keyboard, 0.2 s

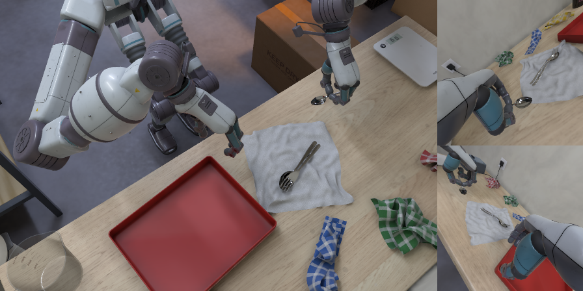R -6 811 489, 0 100 0, 86 0 -50, 58, tips 21 20 153, 30 98 155, 6 99 155. L 319 861 659, 0 100 0, -49 0 87, 0, tips 24 -48 133, 28 -65 135, 9 -55 82. Base. Camera 1790, 0 87 50, 100 0 0

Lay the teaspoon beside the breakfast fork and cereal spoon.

R> a5 w5 q1 x10 thumb 1 8 -2 index 0 -5 -1 middle 0 0 -1 L> a14 r3 s27 q3
